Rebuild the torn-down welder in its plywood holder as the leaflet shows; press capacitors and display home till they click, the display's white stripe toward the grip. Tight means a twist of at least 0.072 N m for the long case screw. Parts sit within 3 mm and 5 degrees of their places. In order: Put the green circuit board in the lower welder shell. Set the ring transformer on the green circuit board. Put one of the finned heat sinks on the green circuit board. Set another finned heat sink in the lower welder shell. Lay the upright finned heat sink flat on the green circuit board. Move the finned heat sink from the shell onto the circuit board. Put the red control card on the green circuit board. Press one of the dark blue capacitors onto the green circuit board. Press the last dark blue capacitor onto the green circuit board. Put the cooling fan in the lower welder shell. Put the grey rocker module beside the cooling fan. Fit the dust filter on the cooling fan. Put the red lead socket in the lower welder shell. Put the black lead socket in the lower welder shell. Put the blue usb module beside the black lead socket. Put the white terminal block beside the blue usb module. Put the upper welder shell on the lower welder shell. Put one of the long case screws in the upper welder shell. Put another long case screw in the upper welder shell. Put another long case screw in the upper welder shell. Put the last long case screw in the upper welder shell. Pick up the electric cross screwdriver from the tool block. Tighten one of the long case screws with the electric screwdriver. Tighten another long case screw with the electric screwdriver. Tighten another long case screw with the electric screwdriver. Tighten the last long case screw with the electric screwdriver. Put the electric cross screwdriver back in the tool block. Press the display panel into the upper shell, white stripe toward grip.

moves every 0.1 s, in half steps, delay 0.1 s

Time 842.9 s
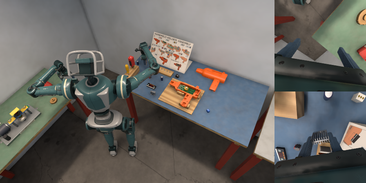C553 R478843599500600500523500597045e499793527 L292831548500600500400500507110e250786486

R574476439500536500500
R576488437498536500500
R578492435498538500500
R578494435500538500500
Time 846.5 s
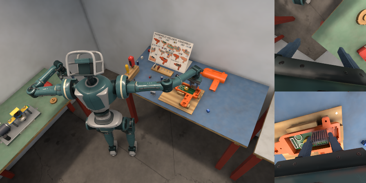C553 R579846512500600501583501445046e519779470 L292831548500600500400500507110e250786486

R496514498
R496510498
R500516500
R500518500
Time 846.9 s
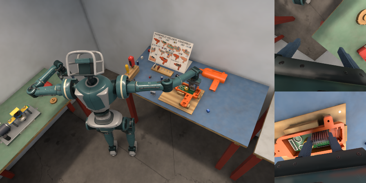C553 R579848513499600500583500444045e519779470 L292831548500600500400500507110e250786486

R500522500
hold
R500524500
hold
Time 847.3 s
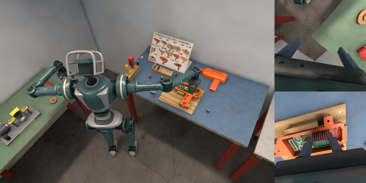C553 R579849513500600501583501444045e519779470 L291831548500600500400500507110e250786486

hold
hold
R500522502498498502515
hold
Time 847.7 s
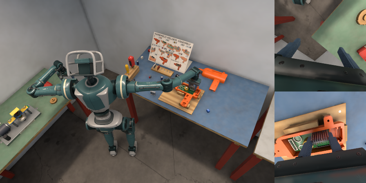C553 R578849512500600500583501444047e519779470 L291831548500600500400500507110e250786486

hold
hold
R500500498
R500486500
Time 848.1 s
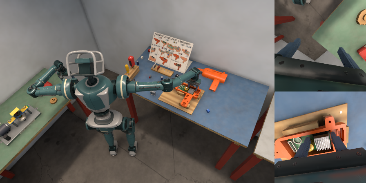C553 R579851513499600500583500444060e519779471 L292831548500600500400500507110e250786486

R494468500500498500500
R482450501500494500500e498486470
R460454501500480500482e495482454
R430470501500460502500e488476435
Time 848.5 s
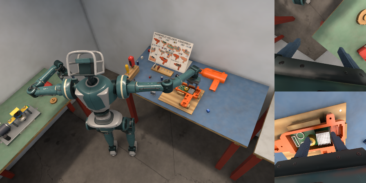C553 R576843513499600500585500448060e519778467 L292830548500600500400500507110e250786486

R408488500500448502500
R398500501500444502500
R396506501500442502500
R396508501500442502500
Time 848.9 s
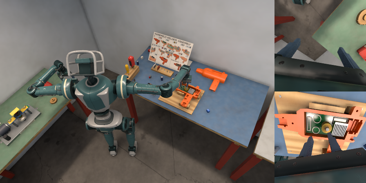C553 R556841513499600499599500483042e516772454 L292830548500600500400500507110e250786486

R396508501500442502500
R396508501500442502500e486492469
R398508501500442502500
R396508503500442502500
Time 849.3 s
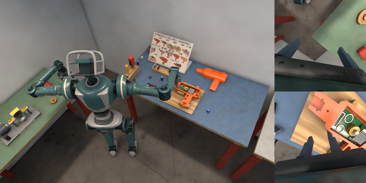C553 R534843513500600499597501526042e512768445 L292831548500600500400500507110e250786486

R396508503500442502500
R396508501500442502500
R398508501498444502500e500500498
R396508501498442502500e505506508
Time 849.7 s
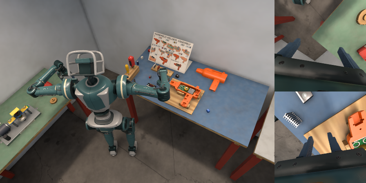C553 R511845513500600499577501564042e511766442 L292830548500600500400500507110e250786486

R404512502500446502500e509510513
R414518502500452502500
R440522500500462502500
R470526500500474502500
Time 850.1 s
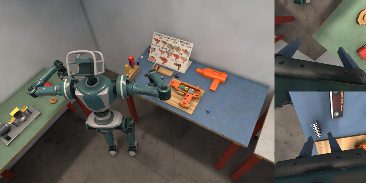C553 R492847513500600499547501588042e512768445 L292830548500600500400500507110e250786486

R490522501500484502500
R500512500
hold
hold
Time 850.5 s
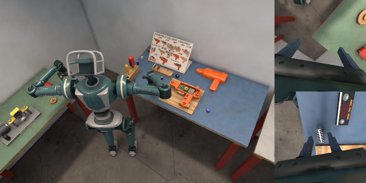C553 R490851513499600499538501592042e513768448 L292830548500600500400500507110e250786486

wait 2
R500506500502502500500
R500514498
R500520498
R500524500
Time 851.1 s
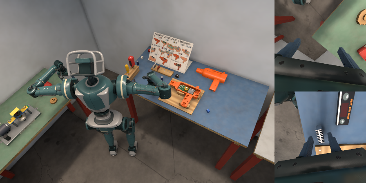C553 R490852513499600500539501592042e513768448 L292830548500600500400500507110e250786486

R502524500500500498500
R500520500
R500512500
hold
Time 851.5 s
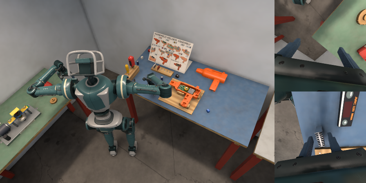C553 R490857513500600500539501592042e514769450 L292830548500600500400500507110e250786486

hold
R500498500500500500460
R500500500500500500460
R500500500500500500460
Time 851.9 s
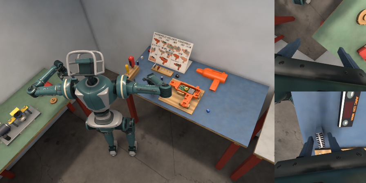C553 R490858513500600500539501592042e515769451 L292830548500600500400500507110e250786486

R500500500500500500468
hold
hold
hold
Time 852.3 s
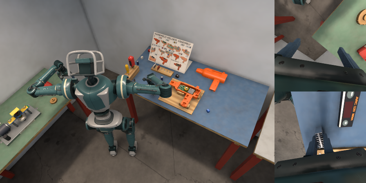C553 R490858513500600500539500592017e515769451 L292830548500600500400500507110e250786486

hold
R500486500
R504472500
R526464496500502500500
R554460492500504500500e481488459
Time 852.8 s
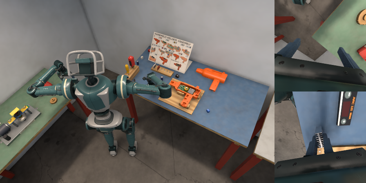C553 R491854513500600500539500592017e514768449 L292830548500600500400500507110e250786486

R577462489500506500500e479490455
R593468488500506500500
R599472487500506500500
R601472485500506500500
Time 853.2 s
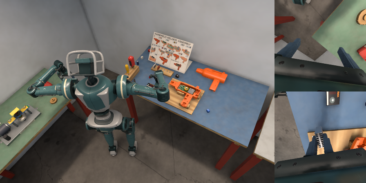C553 R508846511499600500543500590017e510766441 L292830548500600500400500507110e250786486

R601472485500506498500e493500486
R601474485500506498500e500508498
R599474487500506500500e504508506
R601472487500506500500e509508513
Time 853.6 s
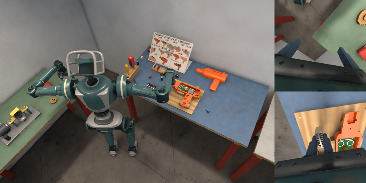C553 R530841508499600500547500588017e508765438 L292830548500600500400500507110e250786486

R599474487500506498500
R601474487500506498500
R601476485500506498500
R599480485500506500500
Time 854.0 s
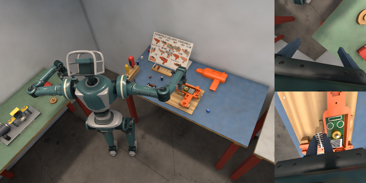C553 R552835505499600501551500586017e511767442 L292830548500600500400500507110e250786486

R591494488500506500500
R581514489
R554542492498504498500
R524560498500504496500
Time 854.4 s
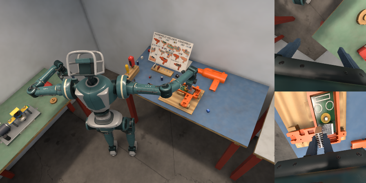C553 R571835502499600501554500584017e515770452 L292830548500600500400500507110e250786486

R506554500500504496500
R500536500
R500518500
hold
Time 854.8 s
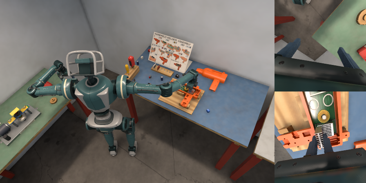C553 R572844502500600501556499583017e516772455 L292830548500600500400500507110e250786486

hold
hold
hold
R498526504498498502500
R498538506496498502500
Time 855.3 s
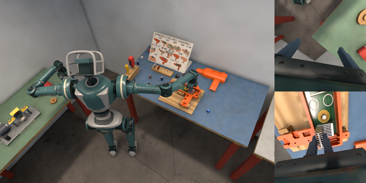C553 R572844502500600502556498583017e516772455 L292831548500600500400500507110e250786486

R499542508
R501546508
R501542508
R498542504498498504500
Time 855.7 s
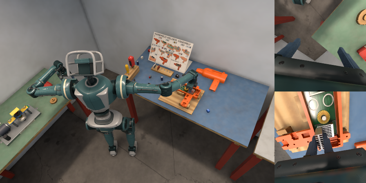C553 R572846503501600501556499583017e517773456 L291831548500600500400500507110e250786486

R498546504
hold
R498546504
hold
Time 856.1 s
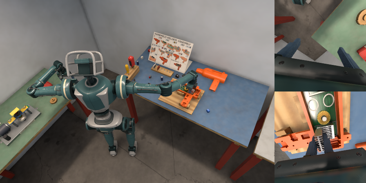C553 R572847503500600501556499583018e517773457 L291831548500600500400500507110e250786486

hold
hold
R500518502e500510502
R500506502
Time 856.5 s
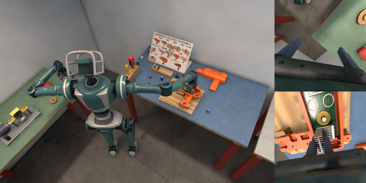C553 R572848503500600501556499583017e517773457 L291831548500600500400500507110e250786486

R498502502
R498500500
hold
hold
hold
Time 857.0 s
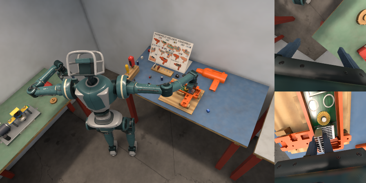C553 R572848503499600500555501583017e517774457 L292830548500600500400500507110e250786486

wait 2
R498514500500500498500
R498524500
R498528500
R500530502
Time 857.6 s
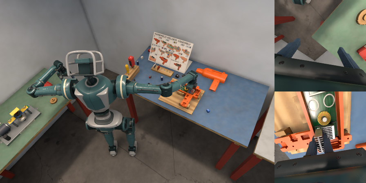C553 R572848503501600501556499583017e517774456 L291831548500600500400500507110e250786486

R500532502498498502500
R500534502
R500534502
hold
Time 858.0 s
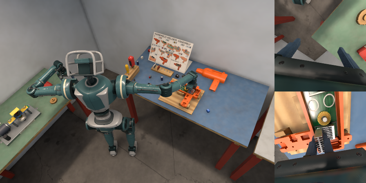C553 R572848503501600502556498583018e517774456 L291831548500600500400500507110e250786486

hold
hold
R498520500
R498510500
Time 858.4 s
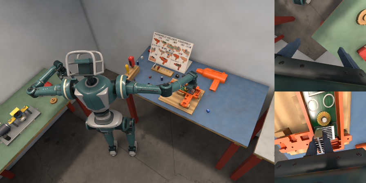C553 R572849503501600502556498583017e517774456 L291831548500600500400500507110e250786486

hold
R498512502
R498514500
hold
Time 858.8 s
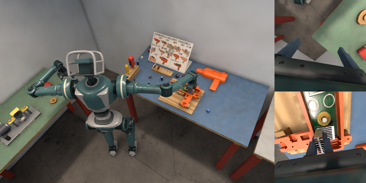C553 R572848503500600501555499583017e517774456 L292831548500600500400500507110e250786486

hold
hold
hold
R500526502
R500536502496498502500
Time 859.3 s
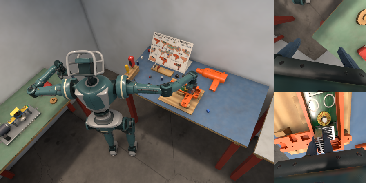C553 R572848503500600501556499583017e517774456 L292831548500600500400500507110e250786486

R500542500
R500546500
hold
hold
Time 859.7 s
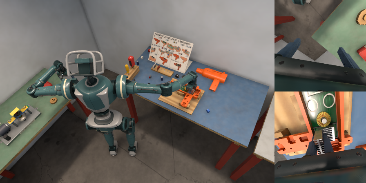C553 R572851503501600501555499583018e517774457 L291831548500600500400500507110e250786486

R500530498
hold
hold
R500522498
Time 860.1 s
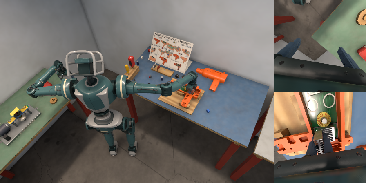C553 R572851503501600501555499583017e517774457 L291831548500600500400500507110e250786486

R500514500
R500514500
R500514498
hold
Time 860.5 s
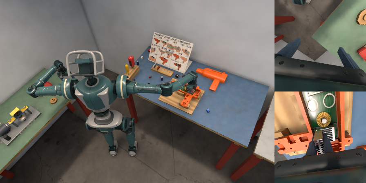C553 R572851503500600500555500584017e517774457 L292831548500600500400500507110e250786486

hold
hold
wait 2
R500500498
R496486496
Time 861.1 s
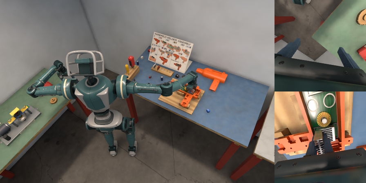C553 R572851503500600500555500584017e517774457 L292831548500600500400500507110e250786486

R473474492
R447468483
R422474475e471470430
R408488468e463470422
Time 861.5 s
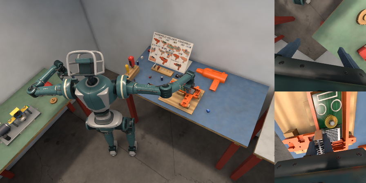C553 R564845501500600499555501584017e515771451 L292830548500600500400500507110e250786486

R406508468e466476436
R414526472
R443550482
R475566490
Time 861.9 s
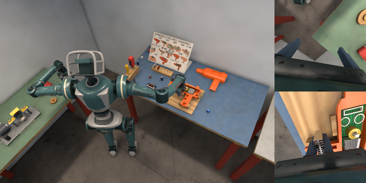C553 R546848494500600499555501584017e508765438 L292830548500600500400500507110e250786486

R492560497
R498540500
R500518500
hold
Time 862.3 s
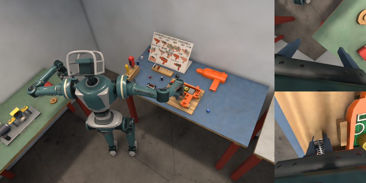C553 R544859494499600499555501584017e509766439 L292830548500600500400500507110e250786486

hold
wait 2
R500504500500500498500
R500510500502500498500
R500512500
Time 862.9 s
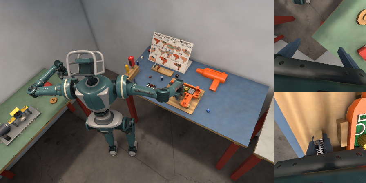C553 R544860494500600499555501583017e509766440 L292830548500600500400500507110e250786486

R502510500
R500506500
hold
hold
